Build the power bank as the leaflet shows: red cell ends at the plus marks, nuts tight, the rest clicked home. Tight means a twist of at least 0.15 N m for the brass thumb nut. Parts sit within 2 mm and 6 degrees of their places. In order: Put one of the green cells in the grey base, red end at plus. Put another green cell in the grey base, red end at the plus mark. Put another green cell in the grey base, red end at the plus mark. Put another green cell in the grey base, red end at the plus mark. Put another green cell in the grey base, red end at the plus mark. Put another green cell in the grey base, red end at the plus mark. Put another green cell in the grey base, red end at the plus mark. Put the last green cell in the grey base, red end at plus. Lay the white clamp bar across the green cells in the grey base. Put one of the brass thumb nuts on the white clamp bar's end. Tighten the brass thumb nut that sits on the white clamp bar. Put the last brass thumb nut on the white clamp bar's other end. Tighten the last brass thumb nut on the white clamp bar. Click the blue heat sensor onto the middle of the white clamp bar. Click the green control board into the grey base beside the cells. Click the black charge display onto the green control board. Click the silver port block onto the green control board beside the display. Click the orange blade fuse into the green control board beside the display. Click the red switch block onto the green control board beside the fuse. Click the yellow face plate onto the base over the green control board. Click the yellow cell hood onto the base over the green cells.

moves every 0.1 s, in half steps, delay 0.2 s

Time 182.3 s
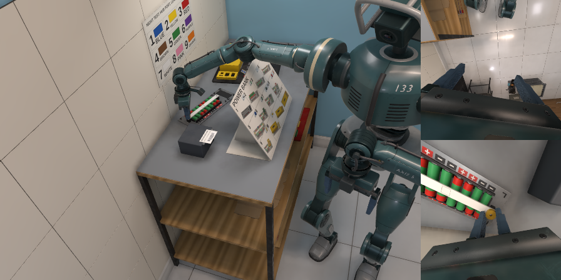C543 R446749567500600500501500400021e518670567 L574705402500600500575500434110e639669369

hold
R500500500500548500500
R500500500500594500500
R500500500500614500500
R500500500500612500500
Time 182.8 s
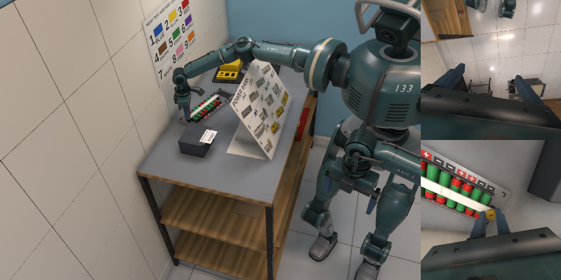C543 R446749567500600500477500403021e518670567 L574705402500600500575500434110e639669369

R500500500500616500500
R500500500500616500500
R502500501500614500500
R502500501500614500500
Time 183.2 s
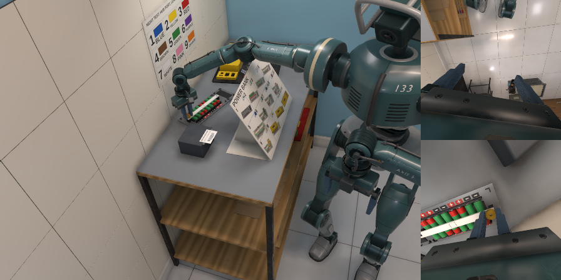C543 R446749567500600500412500452021e518670567 L574705402500600500575500434110e639669369

R502500501500614500500
R502500501499614502500
R502500501499616502500
R502500501500608500500
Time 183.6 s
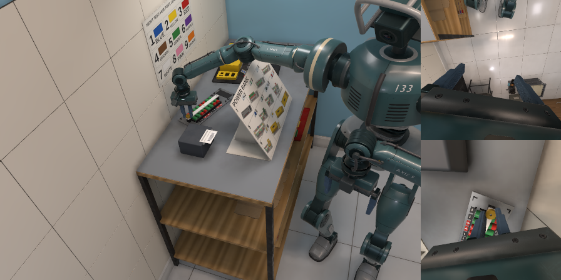C543 R446749567500600500406500533021e518670567 L574705402500600500575500434110e639669369

R500500500501570498504
hold
R500498500500504500500
hold
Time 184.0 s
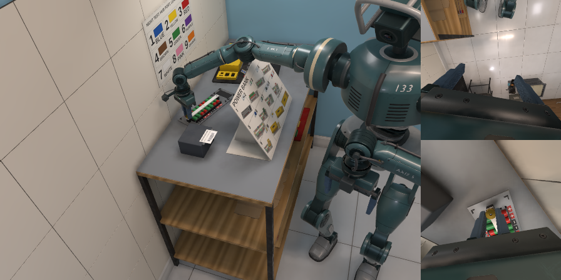C543 R446749567500600500442500582021e518671567 L574705402500600500575500434110e639669369

hold
hold
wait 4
R500498500500500500515
R500498500500500500508
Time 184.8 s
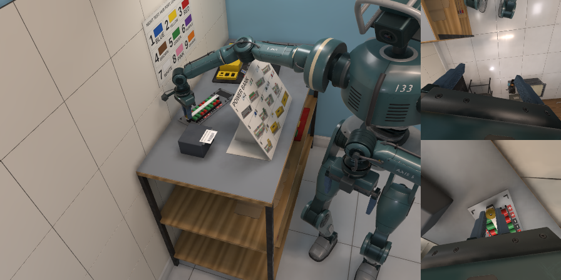C543 R446749567500600500443500582021e518670567 L574705402500600500575500434110e639669369

hold
hold
R500500500500474500500
R500500500500428500500
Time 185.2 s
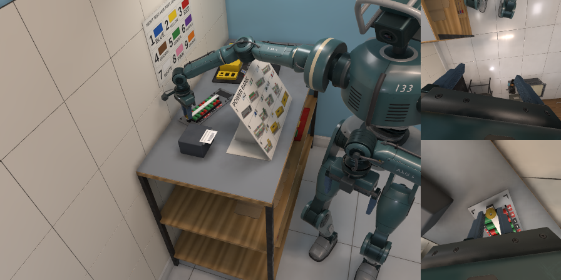C543 R446749567500600500443500582029e518670567 L574705402500600500575500434110e639669369

R500500500500394500500
R501500498500384500500
R500500500500380500500
R500500500500380500500
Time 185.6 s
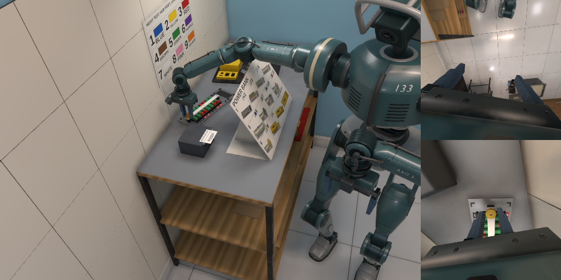C543 R446749567500600500404500529029e518670567 L574705402500600500575500434110e639669369

R500500500500382500500
R500500500501382498500
R500500500501382498500
R500500500500382500500
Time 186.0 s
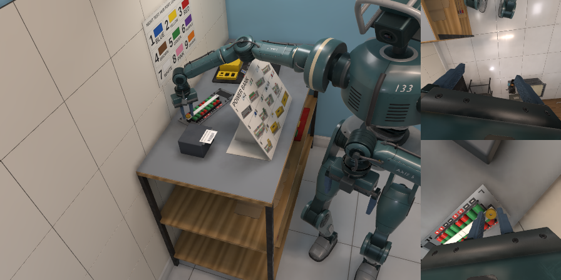C543 R446749567500600500417500445029e518670567 L574705402500600500575500434110e639669369

R502500501500382500500
R500500500500380500500
R500500500500382500500
R500500500500382500500
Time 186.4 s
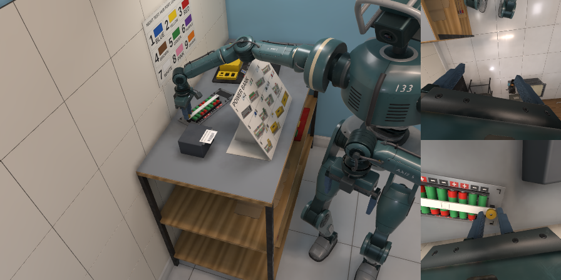C543 R446749567500600500488500401029e518670567 L574705402500600500575500434110e639669369

R500500500501382498500
R500500500501382498500
R500500500500408500500
R500500500500454500500
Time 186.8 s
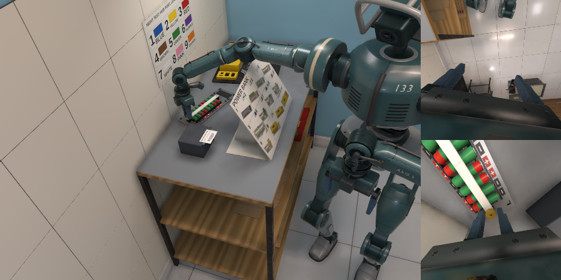C543 R446749567500600500569500427029e518671567 L574705402500600500575500434110e639669369

hold
hold
hold
hold
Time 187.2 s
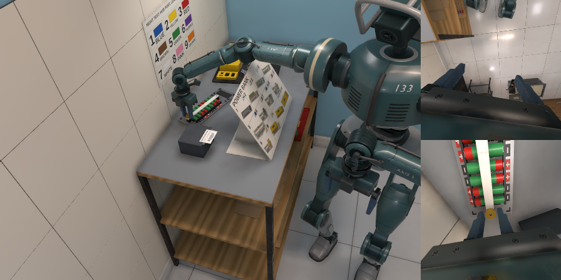C543 R446749567500600500582500443029e518671567 L574705402500600500575500434110e639669369

hold
R502502501
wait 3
R498500499
R498500499500500500485
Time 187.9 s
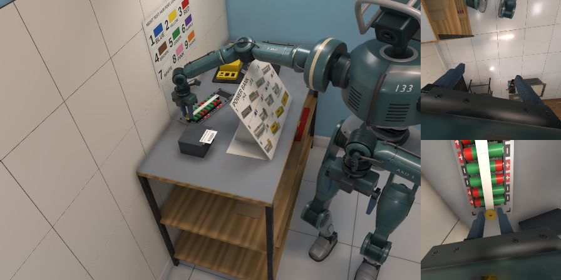C543 R447749567500600500582500443029e518671567 L574705402500600500575500434110e639669369

hold
hold
hold
hold
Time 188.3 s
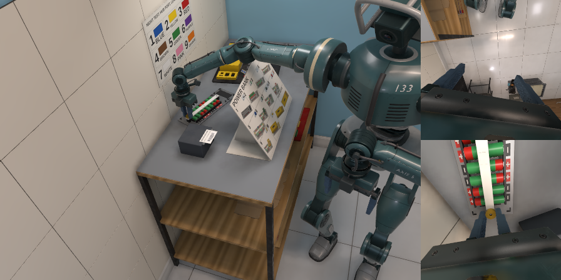C543 R446749567500600500582500443022e518671567 L574705402500600500575500434110e639669369

hold
R500500500500548500500
R500500500500596500500
R500500500500616500500
R500500500500614500500
R500500500499588502500
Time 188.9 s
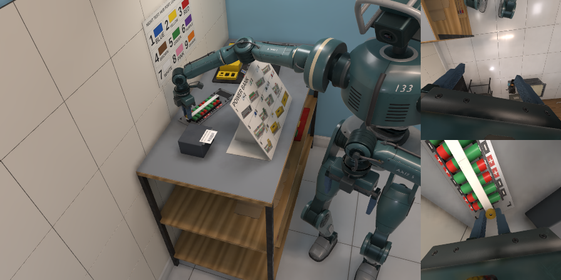C543 R446749567500600500540500408022e518671567 L574705402500600500575500434110e639669369

R500500500499558502500
R500500500500494500500
hold
R500500500500486500504
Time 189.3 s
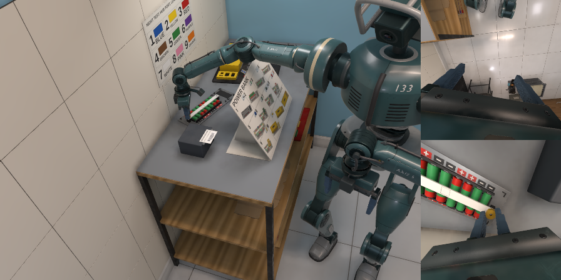C543 R446749567500600500503500400021e518671567 L574705402500600500575500434110e639669369

hold
hold
R500500500500524500500
R500500500500544500500
R500500500500536500500
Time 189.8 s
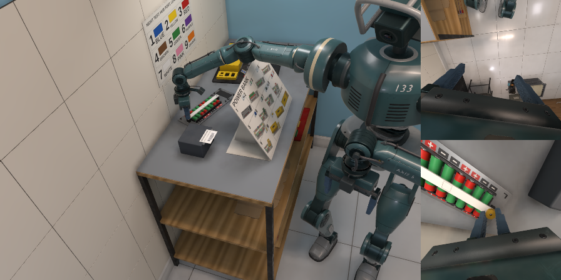C543 R446749567500600500507500400021e518671567 L574705402500600500575500434110e639669369

R500500500500516500500
hold
hold
R500500500500504500515
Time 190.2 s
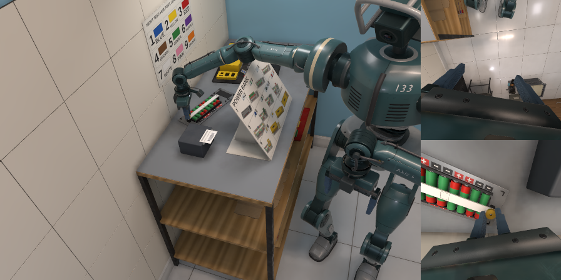C543 R446749567500600500488500401021e518671567 L574705402500600500575500434110e639669369

R500500500500502500507
hold
hold
R500496500
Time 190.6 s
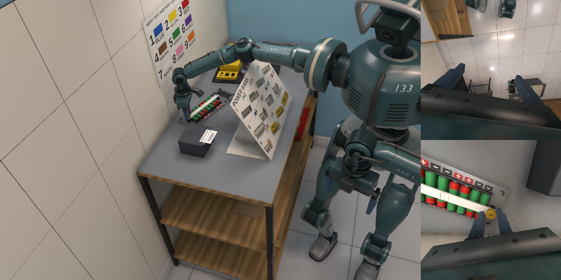C543 R446749567500600500487500401028e518671567 L574705402500600500575500434110e639669369

R500478500
R502458501500504500500
R515440510500518500500
R531434519500532500500
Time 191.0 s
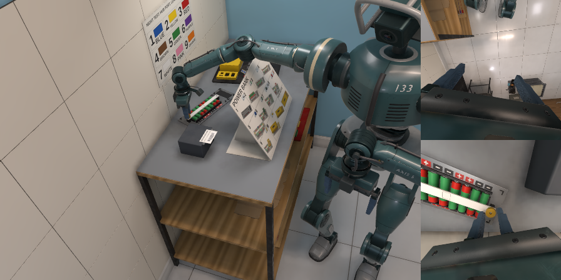C543 R446745568500600500486500401028e518666567 L574705402500600500575500434110e639669369

R543436532500546500500
R551448536500554500505
R549460535500550500500
R540472527498540499500
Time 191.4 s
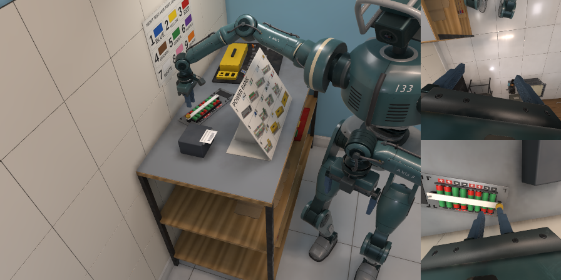C543 R455732573500600500456500410029e522644567 L574705402500600500575500434110e639669369

R523484516498524499497
R508494506
hold
hold
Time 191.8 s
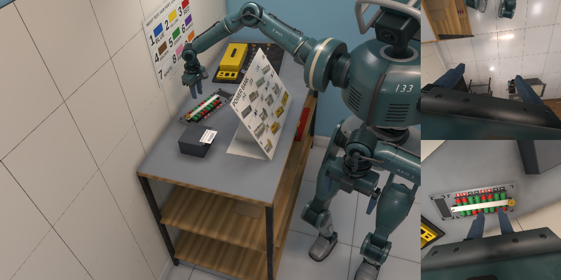C543 R461728577500600500439500421030e526637568 L574705402500600500575500434110e639669369

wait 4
R498500499
hold
hold
hold
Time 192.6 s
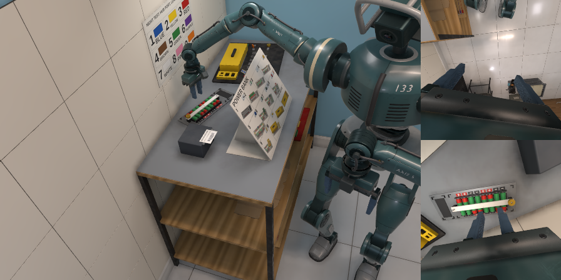C543 R460728577500600500440500420030e526638568 L574705402500600500575500434110e639669369

B498499500
B492497500
B482494500
B470489500
B460485500
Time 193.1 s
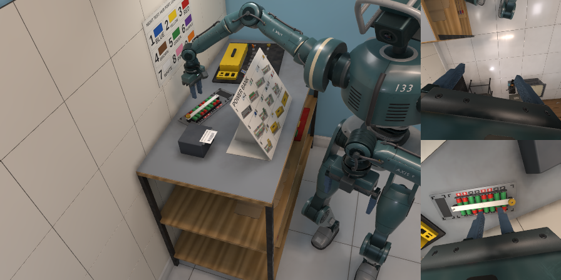C543 R461728579501600500440500420030e527638571 L575706404500600500575500434110e640669373

B452482500
B445480500
B441478499
B437477499
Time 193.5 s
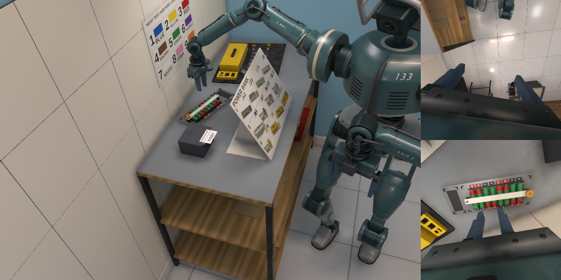C543 R468728597501600500440500420030e534637591 L582705421500600500575500434110e648669392

R500502500 B437477500
B439478500
B442479500
B447481500
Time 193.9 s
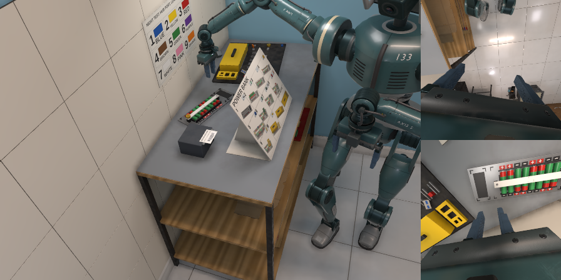C543 R479728624500600500440500420030e545638617 L592705448500600500575500434110e658669419

B454483500
B462486500
B473490500
B483494500
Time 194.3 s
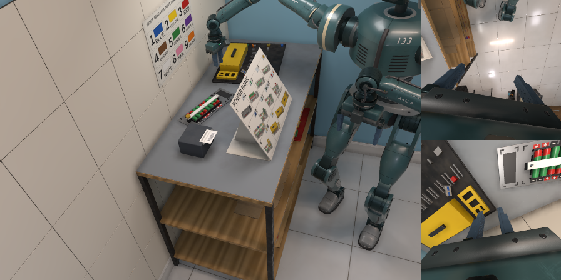C543 R487728645500600500440500420030e553638638 L601705470500600500575500434110e666669439

hold
hold
R502500501 B500500500
R521500519500504500500
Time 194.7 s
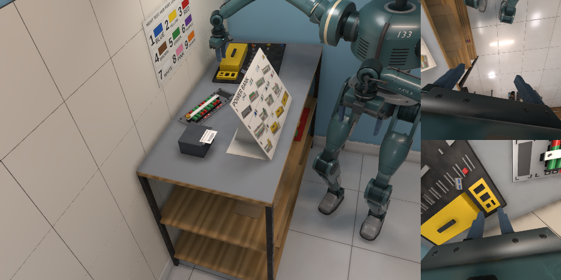C543 R490728651500600500440500420030e555638642 L603705476500600500575500434110e668669443

R545500544500508500500
R567498567500514500500e549480534
R583500582500520500500e565482544
R594502594500526500500e571486546
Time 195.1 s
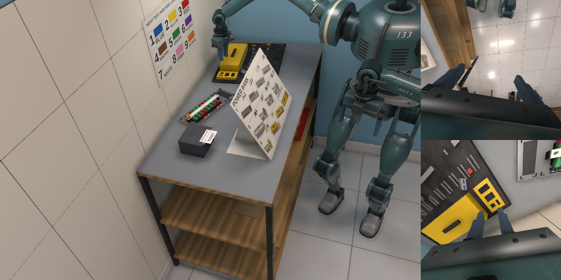C543 R496728657501600500436500423030e561634646 L603705476500600500575500434110e668669443

R599504600500532500500e567490541
R596506600500536500500e568500539
R597508603501540498500e565508537
R594510604501544498500e562518537
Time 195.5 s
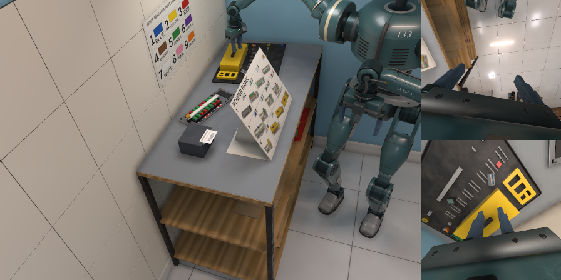C543 R516729677500600499422499438030e576632655 L603705476500600500575500434110e668669443

R593512605501548498500
R590514605500552500500
R589514607502554501500e546540529
R588518604503554500500e551556533
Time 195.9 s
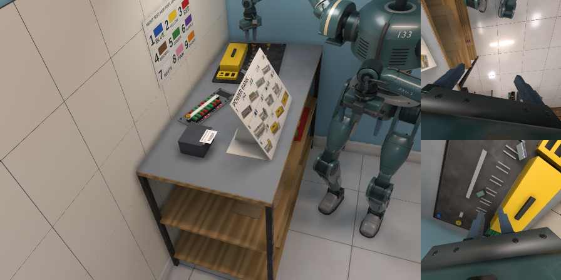C543 R536732699500600499406500467030e587637662 L603705476500600500575500434110e668669443

R585524599501552498500e547570530
R568540578500544500500e531576525
R549554554500530500500e516574515
R523558529501516498500e507566508
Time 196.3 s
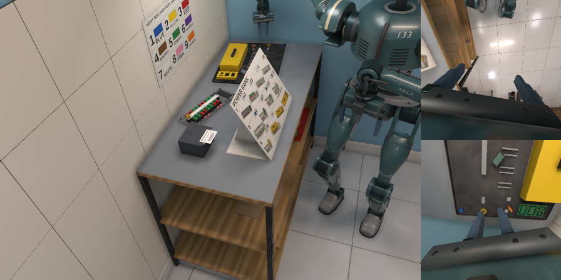C543 R554736721500600500400500506030e597651668 L603705476500600500575500434110e668669443

R505552509
R499532502
hold
hold
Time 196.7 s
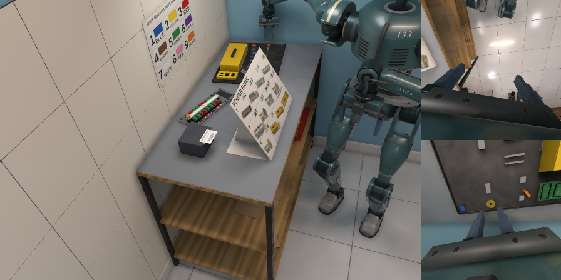C543 R558748726500600499401500517030e597662670 L603705476500600500575500434110e668669443

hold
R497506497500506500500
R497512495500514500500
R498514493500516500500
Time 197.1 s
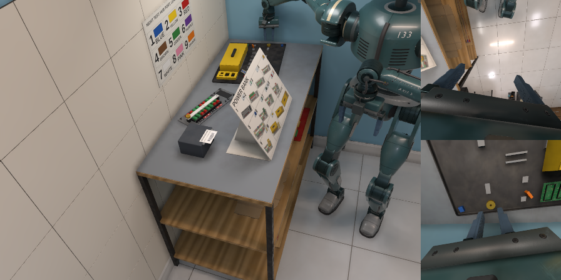C543 R558748726500600500401500517030e597663670 L603705476500600500575500434110e668669443

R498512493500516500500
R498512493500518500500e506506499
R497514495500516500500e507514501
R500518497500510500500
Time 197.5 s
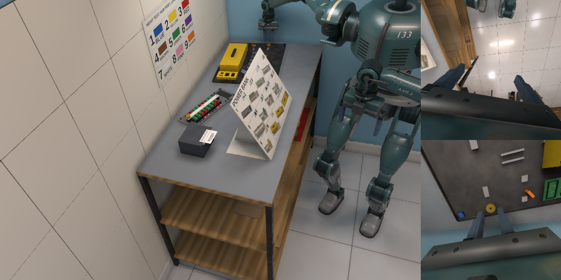C543 R558751725500600500404500528030e597664670 L603705476500600500575500434110e668669443

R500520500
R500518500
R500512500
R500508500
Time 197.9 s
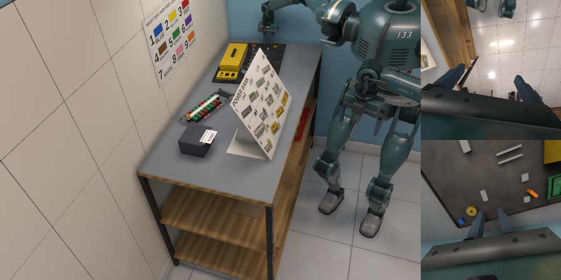C543 R557755724500600500406500534030e597667670 L603705476500600500575500434110e668669443

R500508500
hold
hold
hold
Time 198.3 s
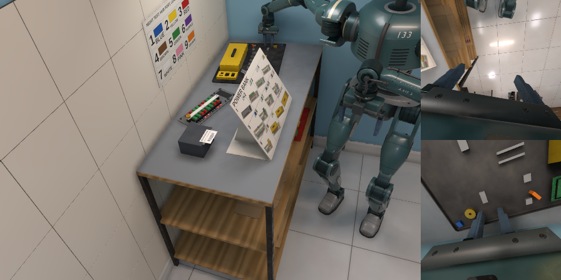C543 R557757724500600500406500534030e597668670 L603705476500600500575500434110e668669443

R500476500
R498452499
R496434486500498500500
R489432466
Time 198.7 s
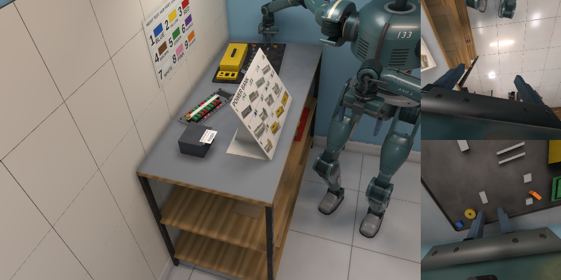C543 R557754724500600500406500534030e598664670 L603705476500600500575500434110e668669443

R478456431500494500500e518420491
R466486401499492502500e508426486
R462502387499490502500e498440486
R464506389500490500500
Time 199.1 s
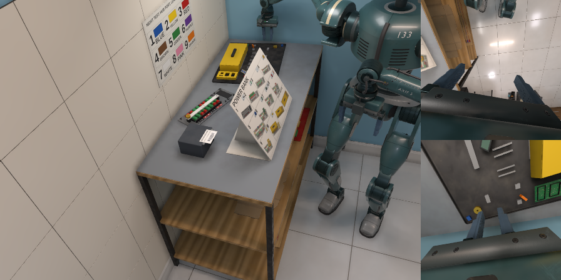C543 R555743716501600501405500532030e601652669 L603705476500600500575500434110e668669443

R466508398500492500500
R472508413497492500500
R477508430497494500500
R483506451500496500500
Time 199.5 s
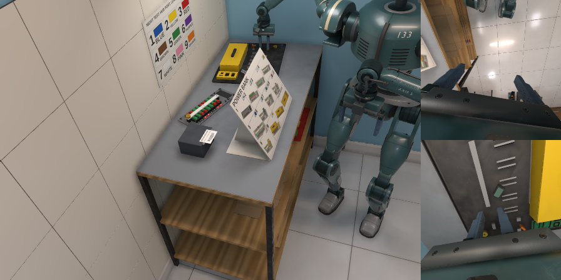C543 R547744691500600501403500525030e598639665 L603705476500600500575500434110e668669443

R491502472500498500500
hold
R500500500
hold
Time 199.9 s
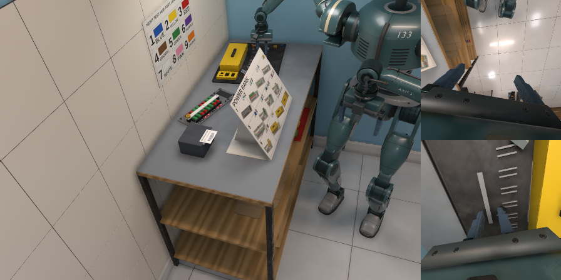C543 R544744682500600501402500522030e596637664 L603705476500600500575500434110e668669443

hold
hold
R500500500 B500500495
B500500482
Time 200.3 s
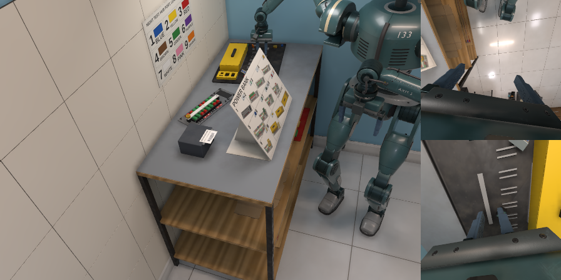C543 R544744682500600500402500522030e596638664 L603705476500600500575500434110e668669443

B499500464
B499500448
B499500440
B499499439
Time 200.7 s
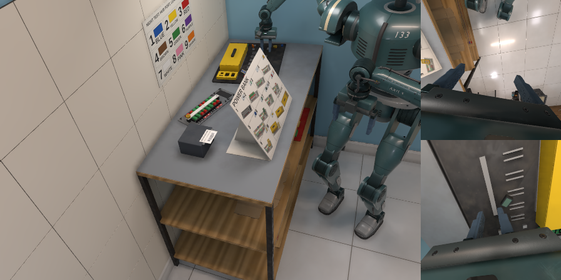C543 R556744692500600500405500531030e605638670 L595705481500600500569500427110e657669443

B499499448
B499500461
B499500480
hold
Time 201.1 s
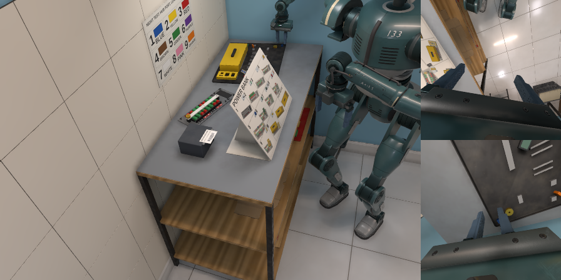C543 R577745708500600500411500546030e623638677 L583705493500600500556500417110e638669445

hold
hold
hold
hold
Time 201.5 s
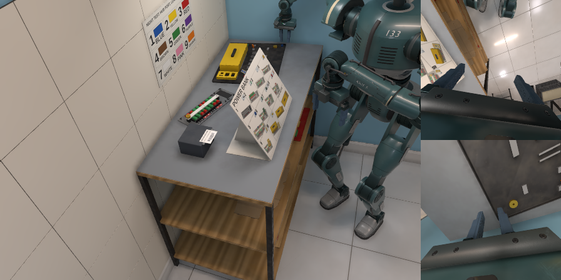C543 R578744708500600500411500546030e624638678 L583705494500600500556500417110e637669446

R518490488500494500500
R528482482500486500500
R491486509500472500500
R441498544500462500500
R418514558498464499500
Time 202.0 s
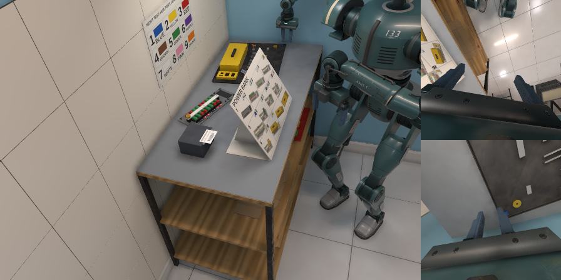C543 R582742706500600500408500540030e627636677 L583705494500600500556500417110e637669446

R425522552498472499500
R458534530500484500500
R486544511
R499532502
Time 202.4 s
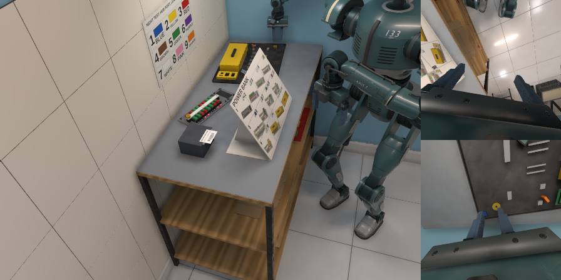C543 R566745717500600499401500517030e616648681 L583705494500600500556500417110e637669446

hold
hold
hold
R502510501500502500500
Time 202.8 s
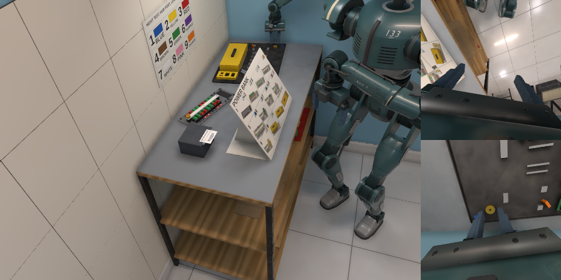C543 R566750718500600500401500516030e615651682 L583705494500600500556500417110e637669446

R503520499500504500500
R501522498
R500520500
R500514500
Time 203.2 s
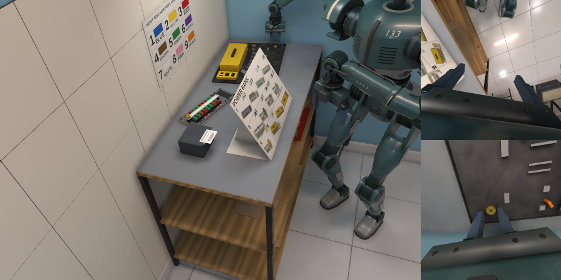C543 R566753717500600500402500518030e614652682 L583705494500600500556500417110e637669446

R500510500
R502508501
R500506500
R498504499
